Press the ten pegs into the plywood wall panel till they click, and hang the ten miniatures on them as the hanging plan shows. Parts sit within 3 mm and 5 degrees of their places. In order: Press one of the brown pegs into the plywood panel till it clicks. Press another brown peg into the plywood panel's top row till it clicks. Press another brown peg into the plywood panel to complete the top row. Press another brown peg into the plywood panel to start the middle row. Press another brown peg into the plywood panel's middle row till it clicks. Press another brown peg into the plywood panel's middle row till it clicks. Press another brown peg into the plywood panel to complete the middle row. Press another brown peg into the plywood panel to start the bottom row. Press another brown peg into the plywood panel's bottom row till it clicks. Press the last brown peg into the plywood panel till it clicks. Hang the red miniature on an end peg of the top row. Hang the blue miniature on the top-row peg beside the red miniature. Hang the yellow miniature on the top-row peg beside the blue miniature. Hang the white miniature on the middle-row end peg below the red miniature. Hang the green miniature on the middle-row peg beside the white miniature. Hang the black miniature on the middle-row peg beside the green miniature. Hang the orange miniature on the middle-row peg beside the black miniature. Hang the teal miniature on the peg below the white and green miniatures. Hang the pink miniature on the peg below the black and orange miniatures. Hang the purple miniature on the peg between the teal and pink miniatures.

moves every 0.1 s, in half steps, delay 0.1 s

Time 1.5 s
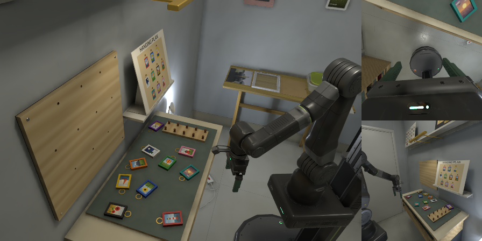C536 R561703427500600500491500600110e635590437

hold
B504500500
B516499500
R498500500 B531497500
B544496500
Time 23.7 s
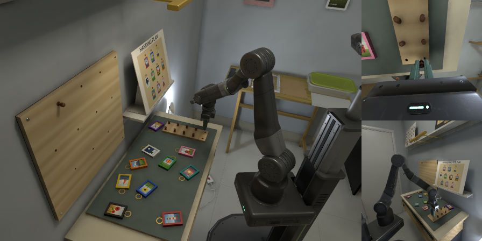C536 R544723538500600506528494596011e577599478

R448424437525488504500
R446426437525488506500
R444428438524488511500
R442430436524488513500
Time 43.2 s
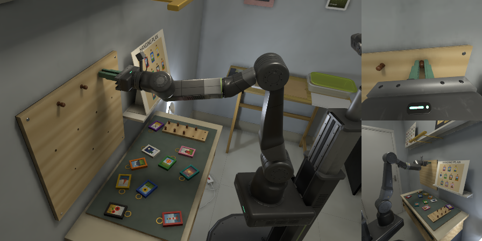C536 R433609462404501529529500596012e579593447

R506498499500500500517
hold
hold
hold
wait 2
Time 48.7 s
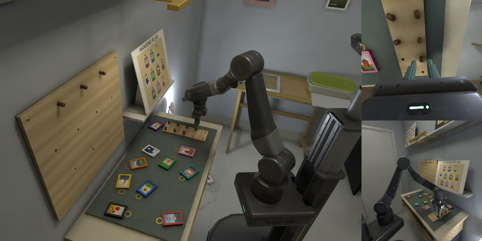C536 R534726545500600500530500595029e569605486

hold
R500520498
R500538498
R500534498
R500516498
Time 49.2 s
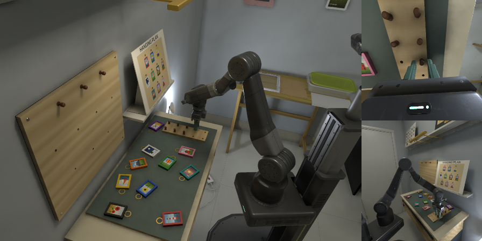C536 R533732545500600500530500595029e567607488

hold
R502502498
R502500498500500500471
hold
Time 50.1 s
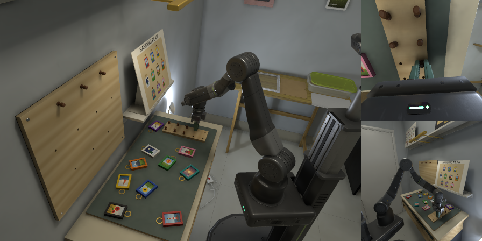C536 R533733545500600500530500595011e566608489

hold
R502482498
R499462494
R489448479506498499500
R476446461512494498500
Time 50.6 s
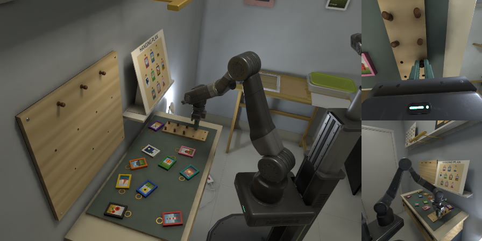C536 R533729544500600500530500595011e568606487

R465446441516490496500
R457446428518488495500
R452448422519488495500
R450450421520488497500
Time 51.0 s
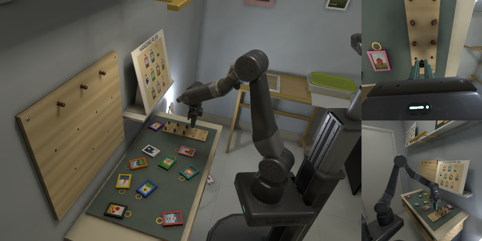C536 R526718533502599511524489597011e571600474

R450452421520488501500
R452454420521488503500
R452454420523488505500
R449454419523486507500
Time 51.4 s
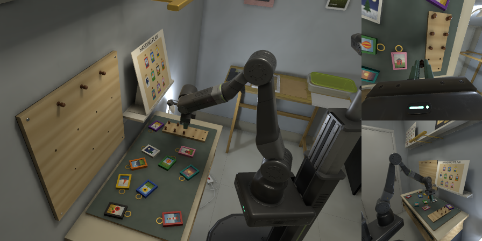C536 R515708517501596526515474595011e574595460

R447454419522488511500
R447456419522488515500
R447456417521488517500
R447456417519490519500
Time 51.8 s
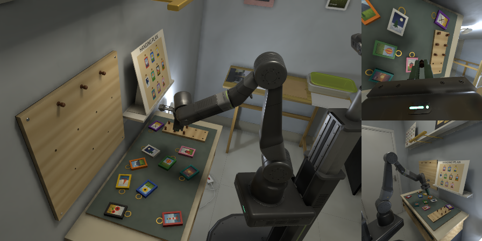C536 R504698499492590543509458590011e579593449

R447456417517490522500
R445456417518490524500
R445456417516490528500
R443456416513490530500
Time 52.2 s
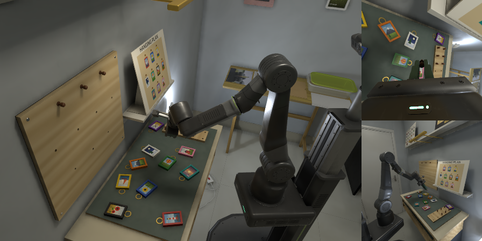C536 R492689481475581554510447584011e582591443

R443456416511492533500
R443456416507492533500
R443458416505492534500
R441456416503492536500
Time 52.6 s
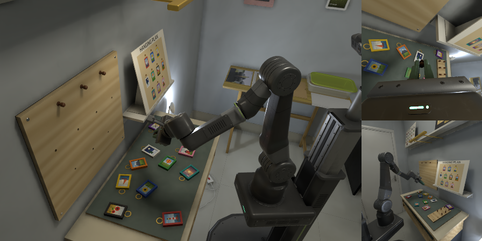C536 R480679463455567558518443580011e583592438

R441456414501492536500
R441456416497490537500
R441458418495490535500
R441458420493490535500
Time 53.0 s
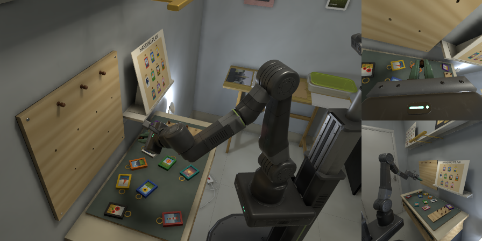C536 R467670444436552556528448581011e579593433

R441458420491490536500
R441458418491490536500
R439458420489490534500
R439458420487490534500
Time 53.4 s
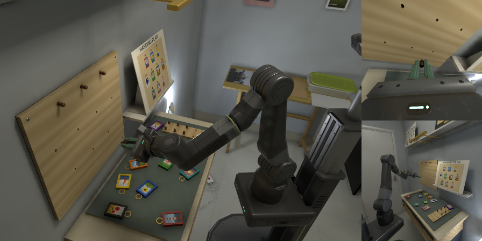C536 R454661427421537548534461586011e573596428

R438458422487490534500
R437458420487488532500
R435458421485488533500
R434458425485488533500
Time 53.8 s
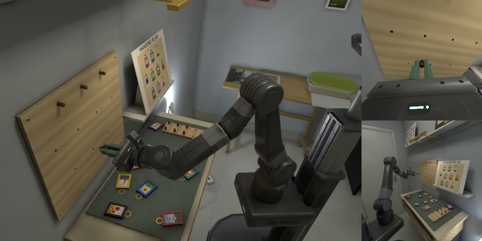C536 R440653409410521540535478591011e565600423

R436464435486490530500
R442468448488492526500
R451476469491494520500
R460486488494496513500
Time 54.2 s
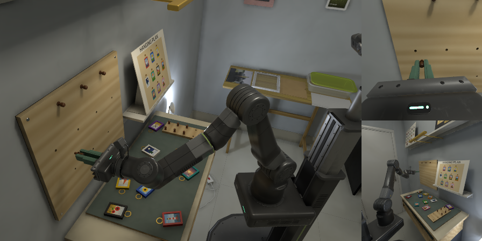C536 R427646394405505532532495595011e555608417

R472492500
R482496505
hold
hold
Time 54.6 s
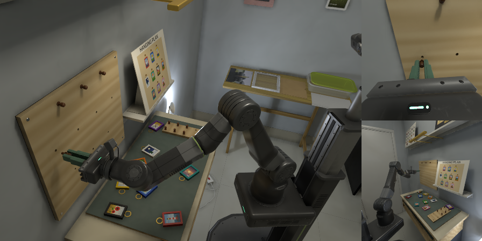C536 R420644392405500530530500595011e550611416

R503498504
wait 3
R503498504
hold
R505498503
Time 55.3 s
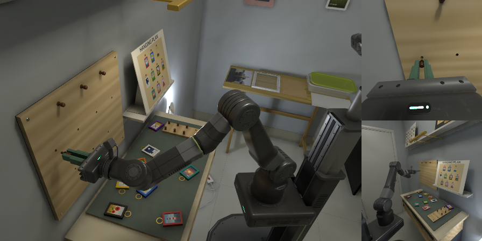C536 R419644393405500530530500595011e550611416

hold
hold
hold
R489498506498496500500
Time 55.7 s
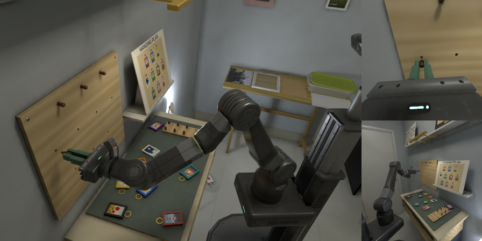C536 R420644393405500530530500595011e550611416

R475496510498494502500
R475498512
R483498509
R487498506
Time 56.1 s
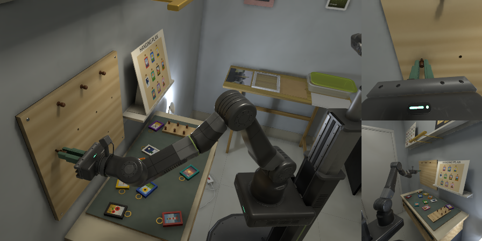C536 R415644394404499528528501596011e548612417

R483498507
R479500509
R475500512
R475500512
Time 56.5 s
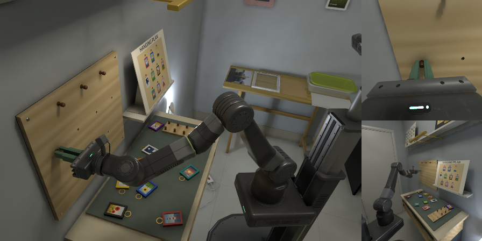C536 R412644395404499528528500596011e545614417

R479502509
R479502509
R481502509500498500509
R491500505
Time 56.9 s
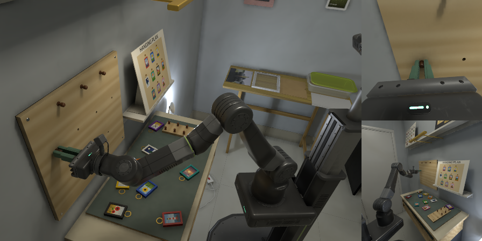C536 R412644395404499528528500596011e544615417

R500500502
R504498501
R505498503
R505498503
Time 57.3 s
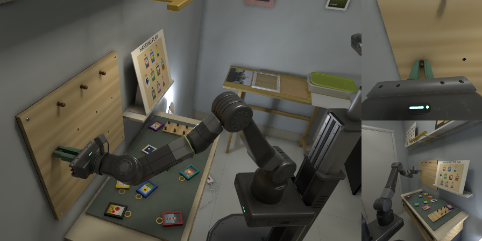C536 R412644395404499527527500596012e545614418

hold
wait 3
R504498501500502500517
hold
hold
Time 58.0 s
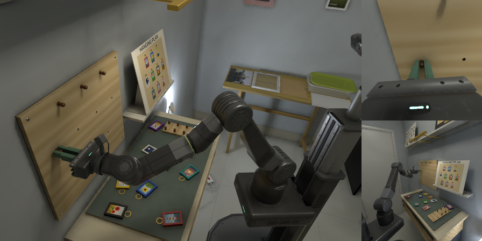C536 R412644395404499527527500596012e545614418

hold
hold
hold
R512498498
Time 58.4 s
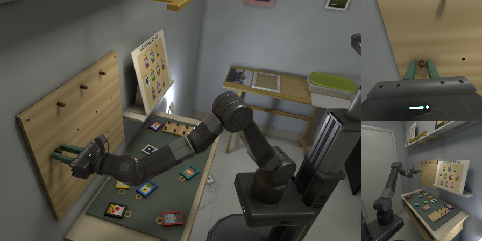C536 R412644395404499528528500596029e545614418

R527498494
R549498493503500495500
R570502494506500489500
R584510508509502480500
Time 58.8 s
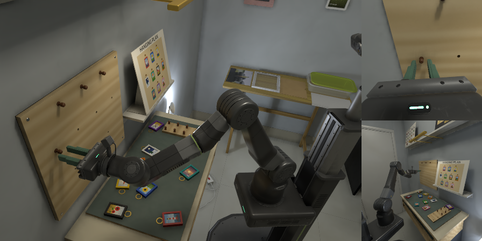C536 R419644394404501528528498596029e549611418

R593520528512504474500
R592528549514506470500
R588534564516508469500
R582540573515510467500
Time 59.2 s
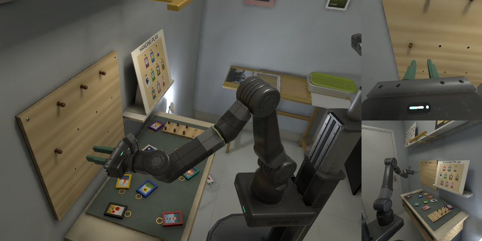C536 R438649400406516531529484594029e563602421

R577540579515512467500
R571540582515512465500
R567542585513512466500
R563542585511512466500
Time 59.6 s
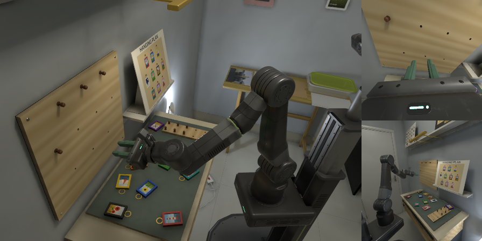C536 R454657417415534540529466589029e575595427

R562542588511512464500
R560542588508512462500
R558542588507512463500
R556544591505510463500
